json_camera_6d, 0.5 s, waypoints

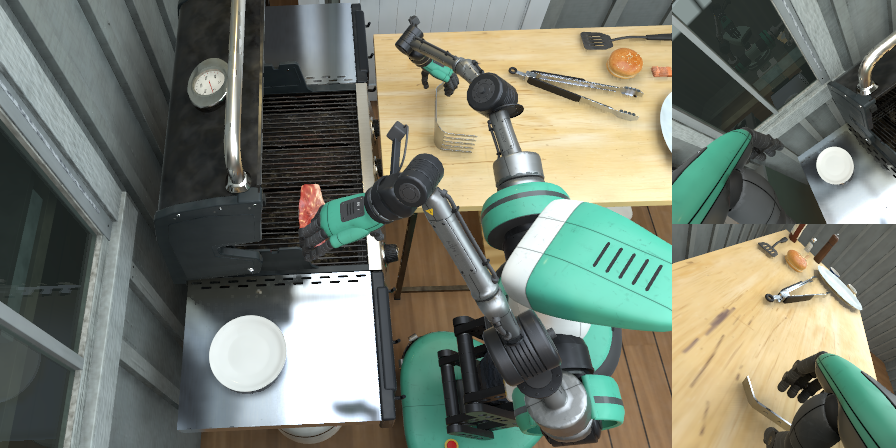R 302 -416 1816, -1 47 88, 100 3 -1, 44, tips 15 18 124, 21 76 125, 4 76 125, -12 77 122, -28 79 109. L 12 22 1004, 2 46 89, 100 -5 0, 96, tips 15 12 123, 21 -106 124, 4 -106 125, -13 -107 122, -28 -104 102. Camera 1490, -2 -46 -89
{"right": {"position": [0.302, -0.416, 1.816], "rotation": [0.033, -0.882, 0.470, 0.999, 0.034, -0.008], "gripper": 0.044, "thumb": [0.015, 0.018, 0.124], "index": [0.021, 0.076, 0.125], "middle": [0.004, 0.076, 0.125], "ring": [-0.012, 0.077, 0.122], "little": [-0.028, 0.079, 0.109]}, "left": {"position": [0.012, 0.022, 1.004], "rotation": [-0.042, -0.886, 0.462, 0.999, -0.047, 0.001], "gripper": 0.096, "thumb": [0.015, 0.012, 0.123], "index": [0.021, -0.106, 0.124], "middle": [0.004, -0.106, 0.125], "ring": [-0.013, -0.107, 0.122], "little": [-0.028, -0.104, 0.102]}}

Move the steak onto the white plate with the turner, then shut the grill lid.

{"right": {"position": [0.302, -0.399, 1.852], "rotation": [0.023, -0.883, 0.468, 1.000, 0.028, 0.002], "gripper": 0.031, "thumb": [0.015, 0.024, 0.124], "index": [0.021, 0.067, 0.125], "middle": [0.004, 0.069, 0.125], "ring": [-0.012, 0.068, 0.122], "little": [-0.028, 0.069, 0.109]}, "left": {"position": [0.012, 0.022, 1.004], "rotation": [-0.042, -0.886, 0.462, 0.999, -0.047, 0.002], "gripper": 0.096, "thumb": [0.015, 0.012, 0.123], "index": [0.021, -0.106, 0.124], "middle": [0.004, -0.106, 0.125], "ring": [-0.013, -0.107, 0.122], "little": [-0.028, -0.104, 0.102]}}
